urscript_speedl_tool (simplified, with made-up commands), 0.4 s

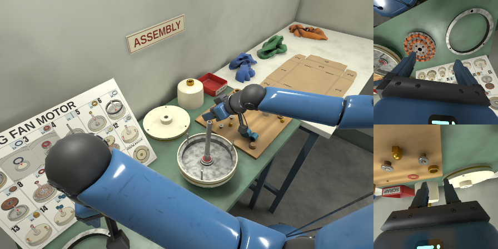R 69 556 612, -50 72 49, -69 0 -72, 39. L -149 442 191, -4 99 14, -96 0 -28, 94. Base. Camera 618, -2 71 71, 100 3 0

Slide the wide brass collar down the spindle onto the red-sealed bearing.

right: speedl(in_tool([0.038, 0.003, 0.038, -0.01, 0.01, 0.01]), a=5)
right: rq_move(150)
left: speedl(in_tool([0.000, 0.000, 0.000, 0.00, 0.00, 0.00]), a=5)
left: rq_move(0)
set_base([0.000, 0.000, 0.000])
